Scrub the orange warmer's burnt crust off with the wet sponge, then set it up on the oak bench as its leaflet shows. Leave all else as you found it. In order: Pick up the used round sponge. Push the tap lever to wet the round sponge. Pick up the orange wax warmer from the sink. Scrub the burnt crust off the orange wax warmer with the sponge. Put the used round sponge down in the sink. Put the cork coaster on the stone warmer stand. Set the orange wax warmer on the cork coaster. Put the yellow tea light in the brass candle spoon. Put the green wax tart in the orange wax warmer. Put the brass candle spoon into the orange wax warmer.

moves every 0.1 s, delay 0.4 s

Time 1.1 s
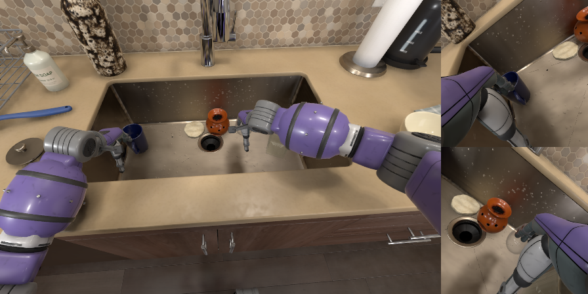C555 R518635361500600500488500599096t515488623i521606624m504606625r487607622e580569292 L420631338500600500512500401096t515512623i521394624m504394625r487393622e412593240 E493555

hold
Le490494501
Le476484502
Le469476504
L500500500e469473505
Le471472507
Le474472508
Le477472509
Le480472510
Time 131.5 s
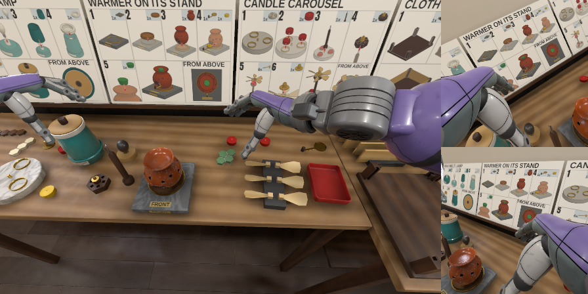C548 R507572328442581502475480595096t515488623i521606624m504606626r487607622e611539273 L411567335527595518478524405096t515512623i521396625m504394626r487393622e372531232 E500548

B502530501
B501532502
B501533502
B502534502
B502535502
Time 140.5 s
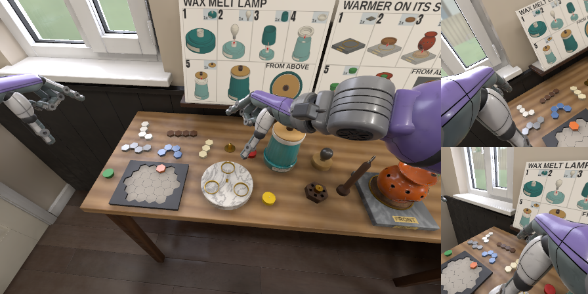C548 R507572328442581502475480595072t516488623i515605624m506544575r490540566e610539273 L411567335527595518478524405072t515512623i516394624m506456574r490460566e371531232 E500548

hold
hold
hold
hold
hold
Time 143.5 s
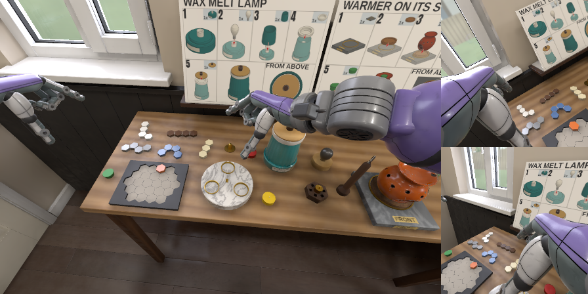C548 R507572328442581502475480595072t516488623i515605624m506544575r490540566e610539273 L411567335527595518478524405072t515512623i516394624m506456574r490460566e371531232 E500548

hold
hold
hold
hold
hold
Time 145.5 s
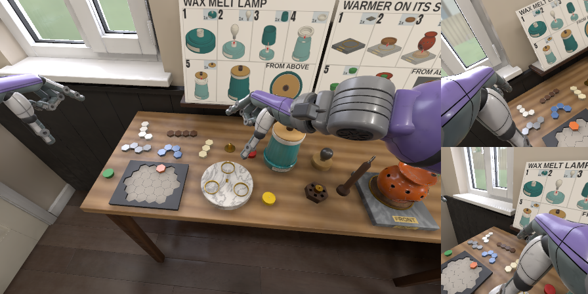C548 R507572328442581502475480595072t516488623i515605624m506544575r490540566e610539273 L411567335527595518478524405072t515512623i516394624m506456574r490460566e371531232 E500548

hold
hold
hold
hold
hold
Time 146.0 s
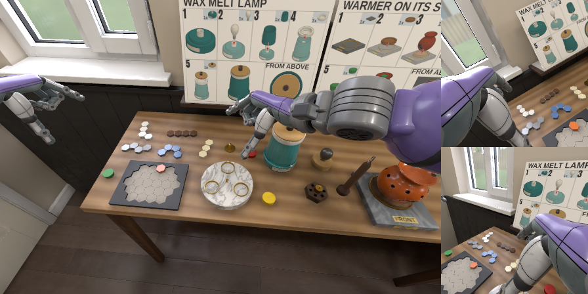C548 R507572328442581502475480595072t516488623i515605624m506544575r490540566e610539273 L411567335527595518478524405072t515512623i516394624m506456574r490460566e371531232 E500548

hold
hold
hold
hold
R507514497499504496500t500512502i500495502 L498516502498499500500t500495501i500511502
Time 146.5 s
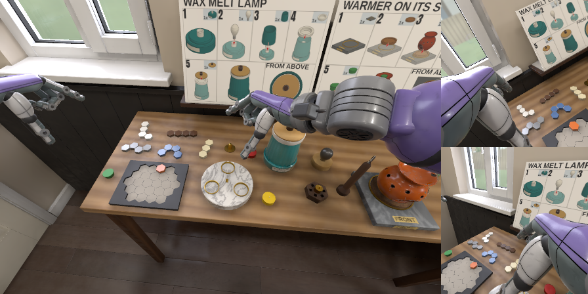C548 R507572328442581502475480595072t516488623i515605624m506544575r490540566e610539273 L411567335527595518478524405072t515512623i516394624m506456574r490460566e371531232 E500548

R514529494497508492500t500517502i500489502 L497532503496497500500t500490501i500517502
R519539492496511489500t500517501i500489501 L496544504495496500500t500489501i500516501
R521542492497511488500t500512500i500488500 L496546505495496500500t500487500i500512500
R521544491497512488500t500511500i500490500 L495549505495496500500t500488500i500511500
R521545491496512488500t499507500i499488500e497513499 L495550505495495501500t499488500i499505500
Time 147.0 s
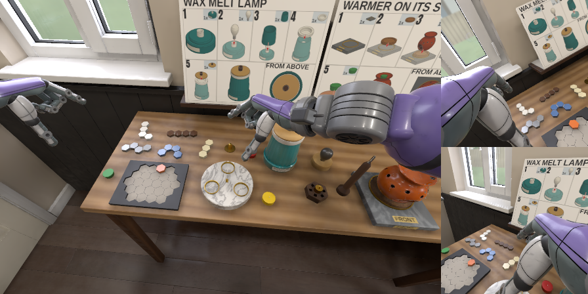C548 R510578327446584503480484597060t516497624i515600625m506544575r490540566e610541272 L411574336527595516480522404062t515507624i516404626m506456574r490460566e371531234 E500548

R521544491496512488500t500508500i500497500m500500499 L495550505494495501500t500489500i500505500
R522544492496512487500t500515499i500490500m500500497r500501498 L495549505494496500500t500496500i500503500
R522546491496512487500t499500500i500498500m500500499r500501500 L494550505494496500500t500497500i500503500e506507526
R520544492496512488500t500504499i501491499r500500499 L494548505495495500500t500501500e507513525
R519540492496511489500t500492500i500501499m500500502r500499501 L495544505495496501500t500495499i500506499m500500499r500500499
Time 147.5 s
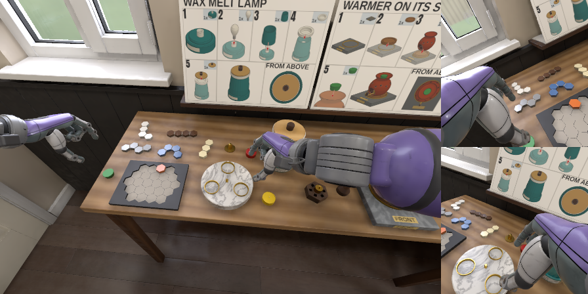C548 R522601323466594507498492600035t515513624i515583626m506544575r490540566e610548271 L408599338525596509488512401036t515489624i515419626m506456574r490460566e372530243 E500548

R516532494497509490500i500502500 L496536504497497501500t500501500i500501500m501500500r500499500
R510521496498506493500r500500501 L497522502498498500500t500495500i500504500r500500499
L498507501t500500501i500497500m500500501r500500501
Lt500499500
R500500499 Lt500501500
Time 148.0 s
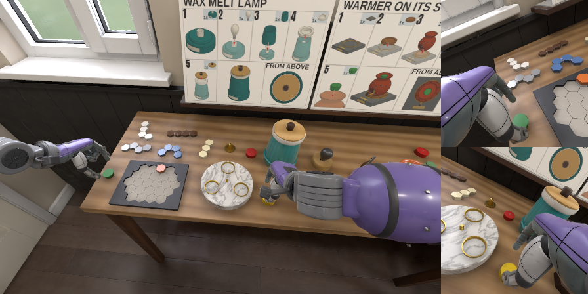C548 R533622319487599504517498598031t515515624i515579625m506544574r490540566e606558271 L406623340525597501494502400029t515485624i515424625m506456574r490460566e376535256 E500548

L500500500
hold
hold
hold
hold
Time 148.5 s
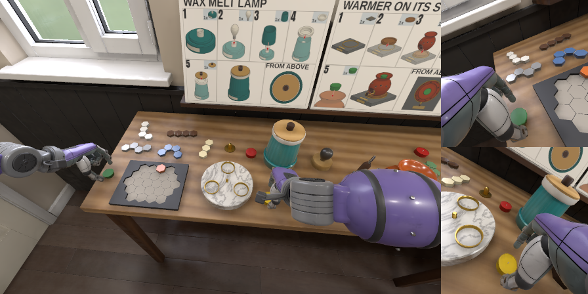C548 R534624318490599504519498598034t515513624i515581625m506544575r490540566e605559271 L406625340525597501495502400030t515484624i515422625m506456575r490460566e377536257 E500548

hold
hold
hold
hold
hold
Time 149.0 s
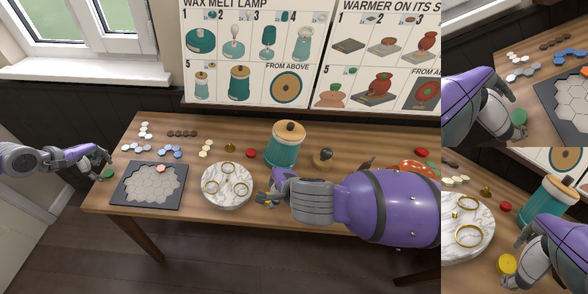C548 R534624318490599504519498598034t515513624i515581625m506544575r490540566e605559271 L406625340525597501495502400031t515485624i515421625m506456575r490460566e377536257 E500548

hold
hold
hold
hold
hold
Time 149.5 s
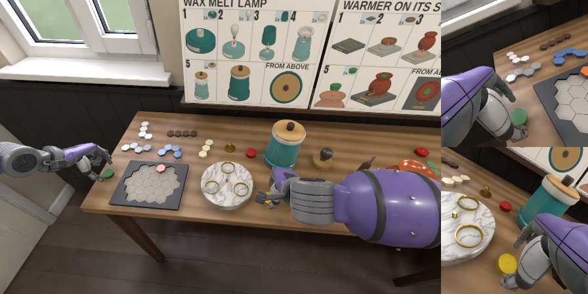C548 R534624318490599504519498598034t515513624i515581625m506544575r490540566e605559271 L406625340525597501495502400031t515485624i515421625m506456575r490460566e377536257 E500548

hold
hold
hold
hold
hold
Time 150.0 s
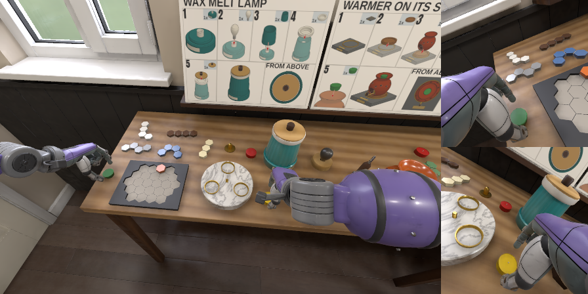C548 R534624318490599504519498598034t515513624i515581625m506544575r490540566e605559271 L406625340525597501495502400031t515485624i515421625m506456575r490460566e377536257 E500548

hold
hold
hold
hold
hold
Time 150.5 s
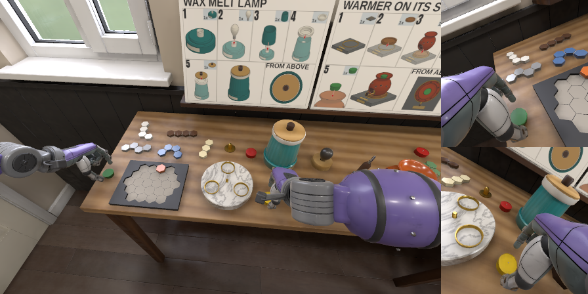C548 R534624318490599504519498598034t515513624i515581625m506544575r490540566e605559271 L406625340525597501495502400031t515485624i515421625m506456575r490460566e377536257 E500548

hold
hold
hold
hold
hold
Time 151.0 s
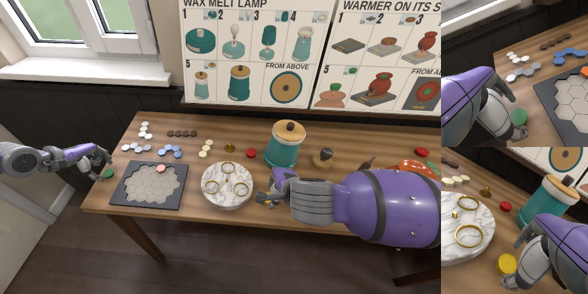C548 R534624318490599504519498598034t515513624i515581625m506544575r490540566e605559271 L406625340525597501495502400031t515485624i515421625m506456575r490460566e377536257 E500548

hold
hold
hold
hold
hold
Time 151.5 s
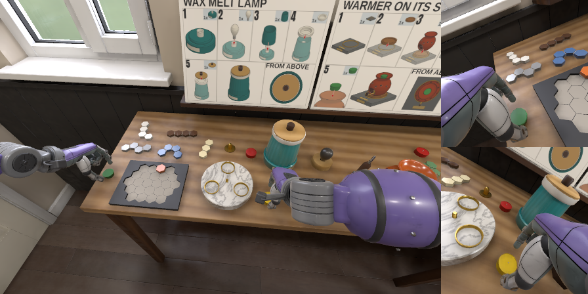C548 R534624318490599504519498598034t515513624i515581625m506544575r490540566e605559271 L406625340525597501495502400031t515485624i515421625m506456575r490460566e377536257 E500548

hold
hold
hold
R500505500 L500505500
R499511501e498502502 L500510501
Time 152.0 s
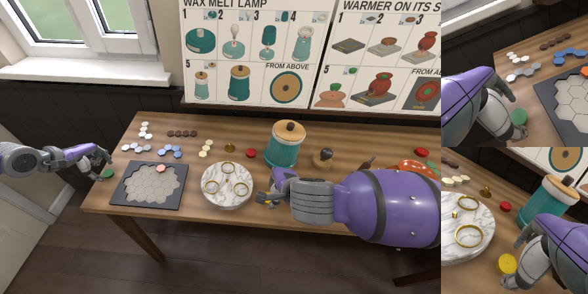C548 R534624318490599504519498598034t515513624i515581625m506544575r490540566e605559271 L406625340525597501495502400031t515485624i515421625m506456575r490460566e377536257 E500548

R499513501500500501500 L500512501e502507504
R499510501 L500511501500499501500e502508503
R500507499 L500508500
hold
R500501500
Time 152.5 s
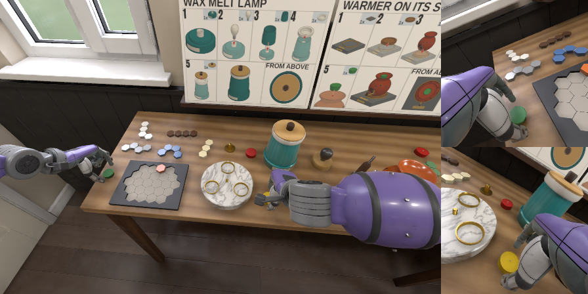C548 R533627319489599504519498598034t515513624i515581625m506544575r490540566e604560272 L406628341525597501495502400031t515485624i515421625m506456575r490460566e377537259 E500548

Rt500504500i500497500 Lt500497500i500502500
Rt500506500i500495500 Lt500495500i500505500
Ri500495500
Rt500504500i500495500 Lt500495500i500504500
Rt500503500i500495500 Lt500496500i500504500
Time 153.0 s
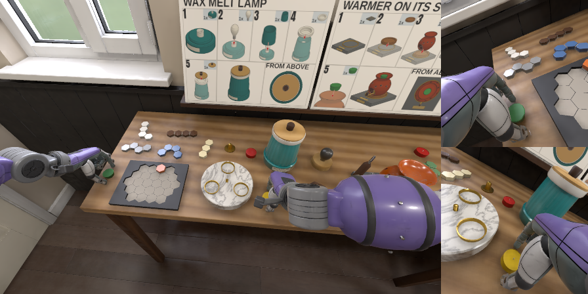C548 R533629319489599504519498598033t515514624i515580625m506544575r490540566e604561272 L406630341524597501496502400030t515484624i515422625m506456575r490460566e378539259 E500548

Rt500503500i500495500 Lt500496500i500504500
Rt500503500i500495500 Lt500496500i500504500
Rt500504500i500495500 Lt500495500i500504500
Rt500499500i500499500 Lt500495500i500504500
Rt500505499i500494498m500500499r500500499 Lt500495500i500504500
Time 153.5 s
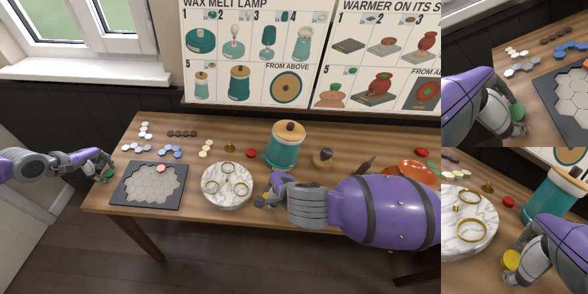C548 R533629319489599504519498598023t515520624i515573626m506544574r490540566e604561272 L406630341524597501496502400021t515478625i516428625m506456575r490460566e378539259 E500548

Rt500510498i501489497m500500497r500500497 Lt500495499i500504499m500500499r500500499
Rt501515497i502486496 Lt500490497i501509497m500500497r500500497
R500498500i502487497m500500497r500500497 L500498500t501486496i502514496
R500489500m500500497r500500497 L500489500m500500497r500500497
R501479500m500500497 L500479500t501489497i501511498m500500497r500500497
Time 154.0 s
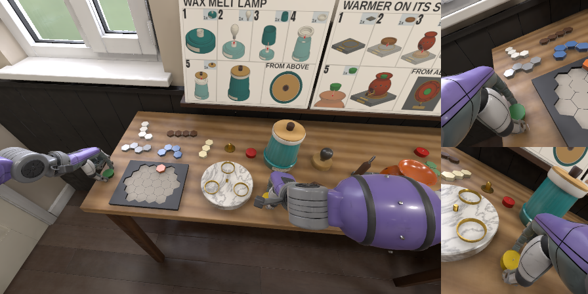C548 R533629319489599504519498598020t515521624i515570625m506544573r490540565e604561272 L406630341524597501496502400016t515475625i515431626m506456574r490460566e378539259 E500548

R505473502500501500500m500500497r500500497 L501472498t500493499i500507499m500500497
R509469503500502500500m500500497r500500497 L503468495t500495499i500505499m500500497r500500497
R518464506500505500500 L507460492m500500497r500500497
R525461508500507500500m500500497r500501497e515473492 L510454489500499500500t501494499i501506499m500500497
R530459510499508500500 L511451486t501492498i501508498m500500497r500499498
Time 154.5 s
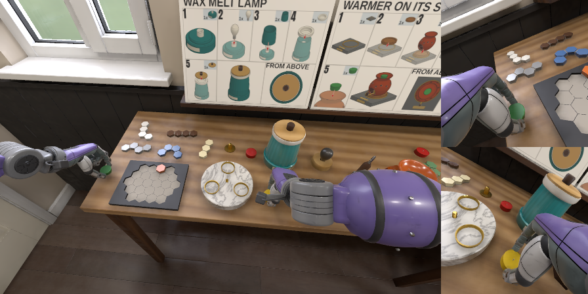C548 R534622319489599504520498598019t515522624i516569625m506544569r490540561e606558271 L406622340524597501496502400015t515474624i516431625m506456570r490460562e376536255 E500548

R530460510499508500500t502514497m500500497 L512453484500498499500t501490498i501509498m500500497r500499498
R530460510500508500500m500501498r500501499 L515455482t501489497i501511497
R530460510500508499500 L516458480499498500500t501488497i501512497m500499498r500499498
R532460511500509499500 L514464482t501486497i501513497
R534463512500509500500 L511474486499499500500i502513497r500499499
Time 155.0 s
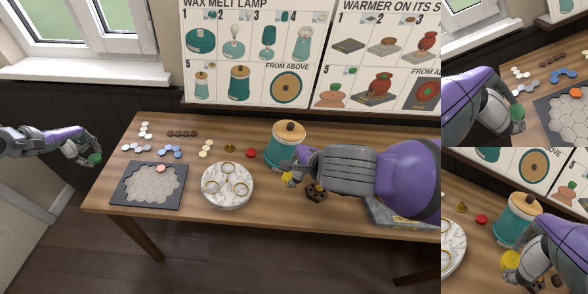C548 R547602323489599505531498595019t515522624i516569625m506544565r490541557e613545266 L410599334524597502498503400015t515474624i516432625m506456565r490459558e372531242 E500548

R536466513500510500500 L506486493r500499499
R539469514500510500500 L502495498
R542473515500511500500 Lt501492498i501509498
R541477514500511500500 Lt500496499i500506499r500500501
R535481512500510499500 Lm500500501
